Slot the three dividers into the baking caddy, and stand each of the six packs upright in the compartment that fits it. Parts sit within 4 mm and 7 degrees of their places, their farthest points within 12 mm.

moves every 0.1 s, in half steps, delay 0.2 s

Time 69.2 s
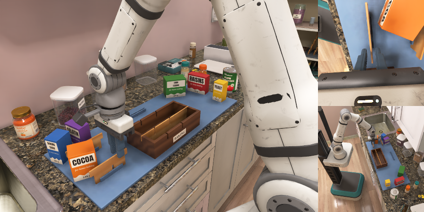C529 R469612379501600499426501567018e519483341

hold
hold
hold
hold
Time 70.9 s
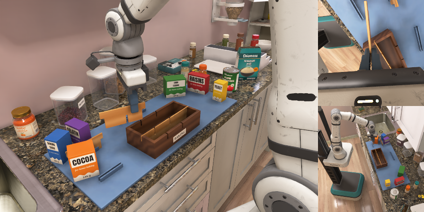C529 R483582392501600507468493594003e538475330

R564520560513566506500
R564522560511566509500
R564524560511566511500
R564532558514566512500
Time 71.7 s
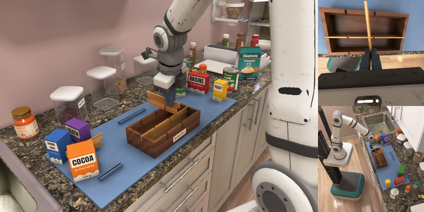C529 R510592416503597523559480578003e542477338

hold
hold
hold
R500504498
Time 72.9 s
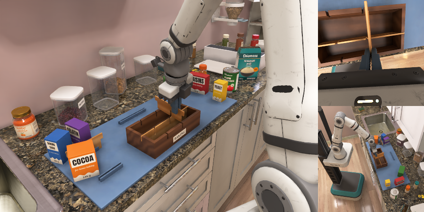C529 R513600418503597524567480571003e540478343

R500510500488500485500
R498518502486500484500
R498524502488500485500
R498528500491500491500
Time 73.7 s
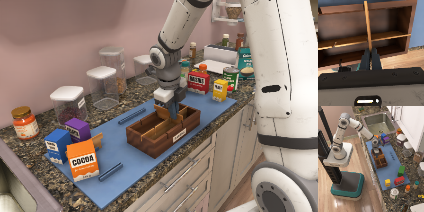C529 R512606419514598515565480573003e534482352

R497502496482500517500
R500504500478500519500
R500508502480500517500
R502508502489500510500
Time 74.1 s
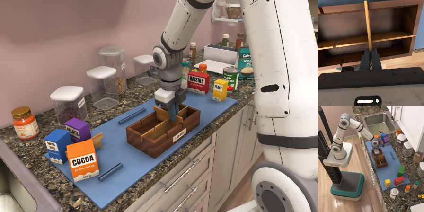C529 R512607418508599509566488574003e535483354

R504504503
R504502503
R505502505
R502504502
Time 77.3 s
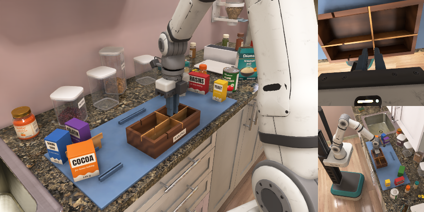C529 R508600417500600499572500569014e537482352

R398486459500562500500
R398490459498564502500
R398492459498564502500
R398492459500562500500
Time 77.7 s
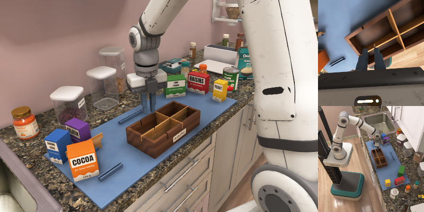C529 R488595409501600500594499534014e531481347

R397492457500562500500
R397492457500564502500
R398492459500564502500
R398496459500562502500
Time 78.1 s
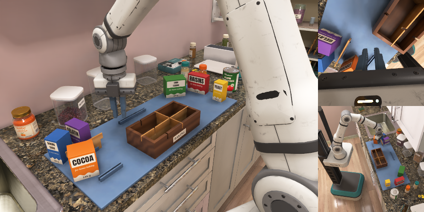C529 R467593400502600500599498489014e522484346

R402506461500560500500
R412516463500554500500
R442524475500536502500
R472526488500518502500
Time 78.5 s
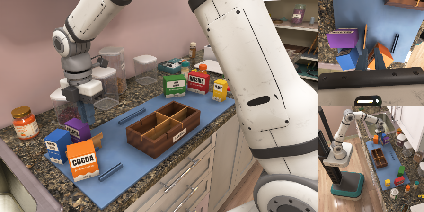C529 R445593392502600500585499447014e511488345

R492518497498508502500
hold
hold
R502498500
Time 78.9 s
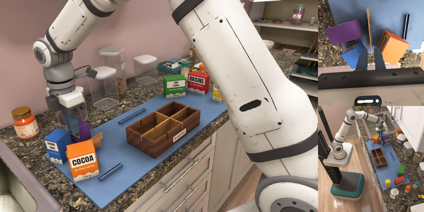C529 R437598388501600500574499433014e505492345

hold
hold
R502514500
R502532500502498500500
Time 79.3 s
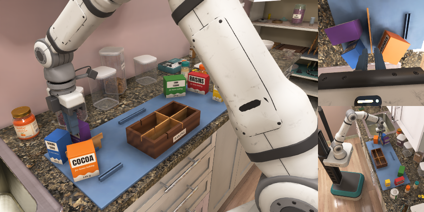C529 R437598388501600499574499432014e505492345

R502556500
R500568498
R500560500
R500540500500500500486
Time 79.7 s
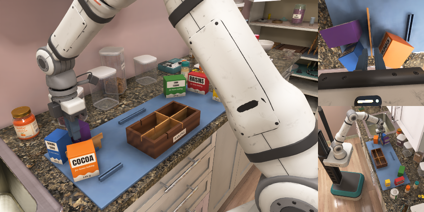C529 R437604388501600500574499433014e503494347

R500520500
R500510500
hold
hold
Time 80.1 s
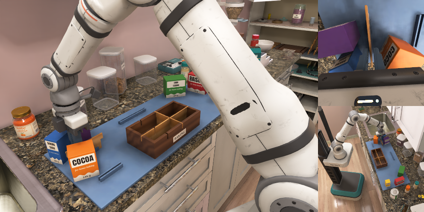C529 R437613388501600500574499433007e499497349

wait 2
R500486500
R502466500
R504432499
R508408501500496500500
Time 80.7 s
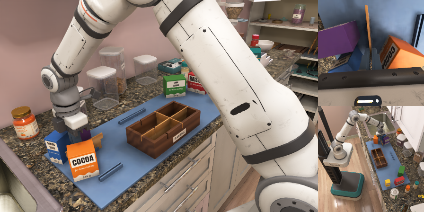C529 R437613388501600500574499433003e499497349

R523398505502484500500
R541406509504470499500
R565428516508454497500
R582452521509442495500
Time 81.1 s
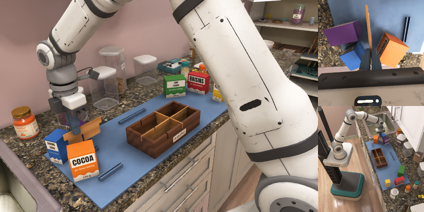C529 R439596389501600501577500437003e507490344

R586478523509438495500
R588494523509436493500
R588504523511436492500
R588508525511436490500
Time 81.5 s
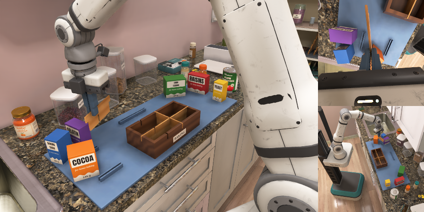C529 R455585393501600507596501470003e520482339

R588508525511436489500
R588508525511436489500
R588510523510438487500
R588514523510438487500
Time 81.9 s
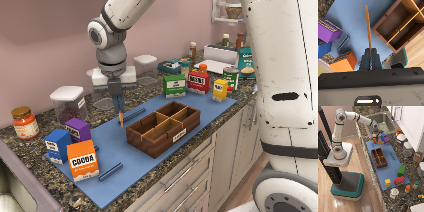C529 R473586398502599515598496517003e530478336

R584524523508440485500
R579530520508444485500
R554534513507462489500
R527532506503480494500
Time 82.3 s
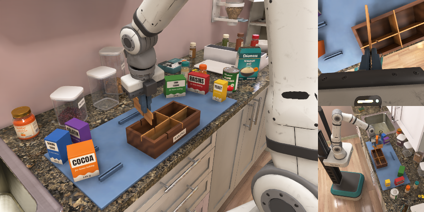C529 R491590403502598522580485558003e538476333

R508520503
hold
hold
hold
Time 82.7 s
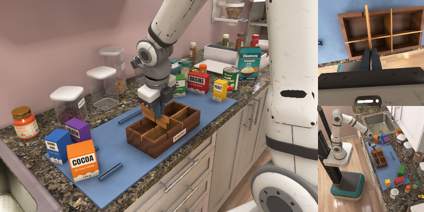C529 R499596405503597525567480571003e539476334

R498504500502500500500
R500508500
R500510498
R500510498
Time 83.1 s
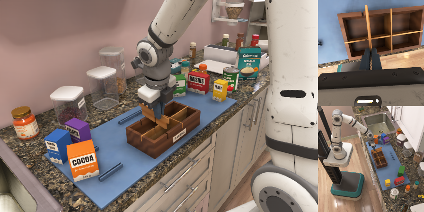C529 R499596405503597525567479571003e539476334

R502508498
R504504497
R504504497
R504504497498500498500
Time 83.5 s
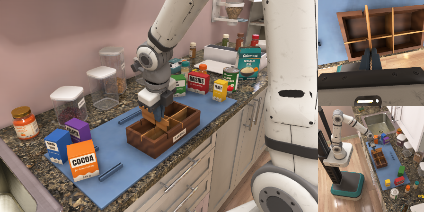C529 R499598404503597526567479571003e538476335

R500508500493500493500
R498512500488500485500
R496518503486500484500
R496524503486500486500
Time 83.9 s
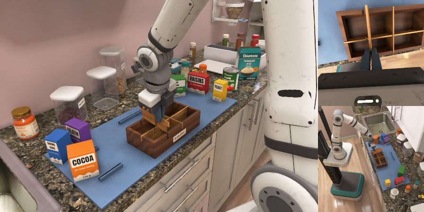C529 R499599404504597524567479571003e537477336

R498528502
R500528500
R498516498
R497506494498500500500
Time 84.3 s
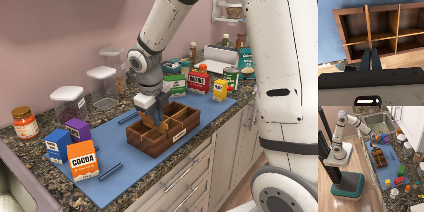C529 R499603405513598516565479573003e531480343

R497506494489500508500
R497506496480500517500
R500504500479500521500
R500508502482500517500
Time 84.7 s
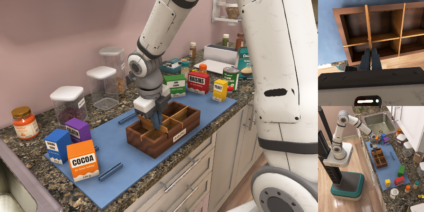C529 R498606404512598514565482574003e531481345

R503508504489500510500
R503504504
R504502503
R505502505
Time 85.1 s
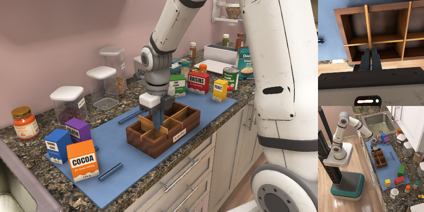C529 R498607405500600501566499575003e533481349

R503504504500500498500
R500506500
R500506500
hold
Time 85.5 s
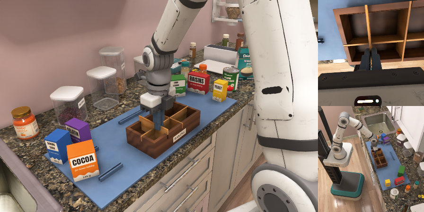C529 R498607405499600500566501575003e533482349

hold
R500508500
R500516500
R500520500
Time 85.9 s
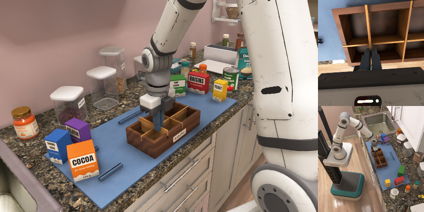C529 R498608405500600500566500575003e532482350

R500518500
R500510500
hold
hold
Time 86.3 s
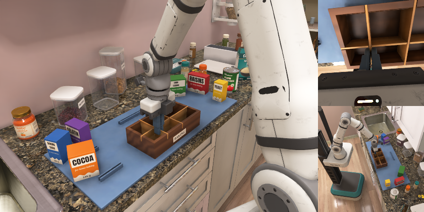C529 R498611405500600501566500575003e531483352

R500506500500500500511
hold
hold
hold
R500500500502500502500
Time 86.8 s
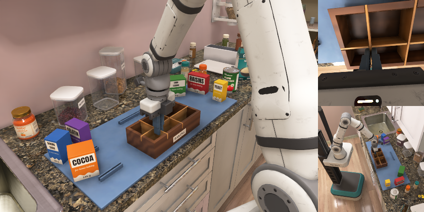C529 R498612405500600500566500575008e531483352

hold
hold
hold
R500480500
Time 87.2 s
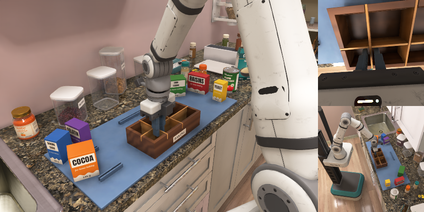C529 R498612405500600501566499575014e531483352

R496460499500502500500
R483430496502508500500
R465414493506516497540
R436418488510528497540
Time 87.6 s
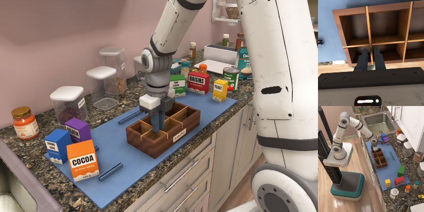C529 R498607405500600501567499574014e532482349

R413440485514540498540
R395466484516548498540
R389484483516550500539
R386494481518552502500
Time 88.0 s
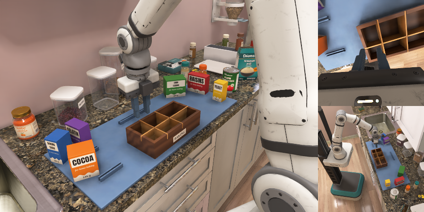C529 R483592403503600509582492556030e532479340

R387498483521552503500
R386500481521552505500
R386500481521552507500
R388498481521550509500
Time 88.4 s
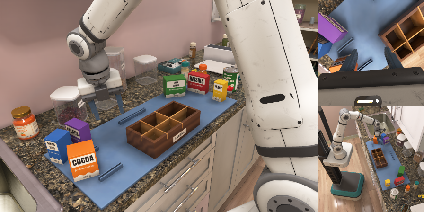C529 R459590399509597521597487521064e520482340

R389500483522550511500
R391510482522548511500
R399522483522544511500
R432530489515530508500
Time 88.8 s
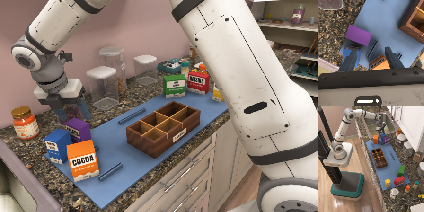C529 R436590395513594533598492483064e504490339

R467530494509514505500
R492520499
R498508500500500502500
R500500500
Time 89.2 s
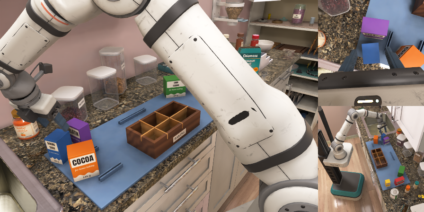C529 R423596393516591539594499465064e491499339

hold
hold
hold
R500510500
R500520500500502500500
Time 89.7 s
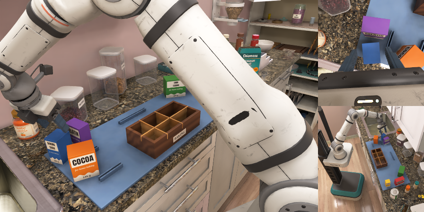C529 R423597393515591539594500465064e491499339

R500534500
R500542500
R500538500
R500526500500500500475
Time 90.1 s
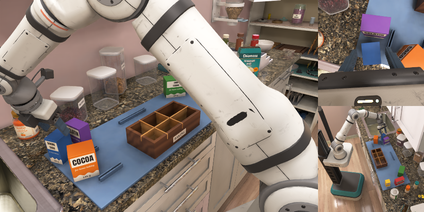C529 R423601393515591539594499465064e490501340

R500512500
R500506500
hold
hold
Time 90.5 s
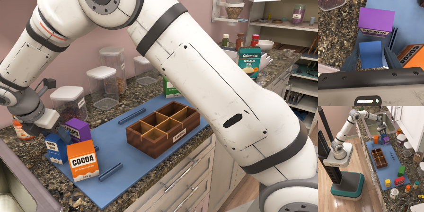C529 R423607393515591539594499465055e487503341

hold
hold
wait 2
R500486500
R500466500
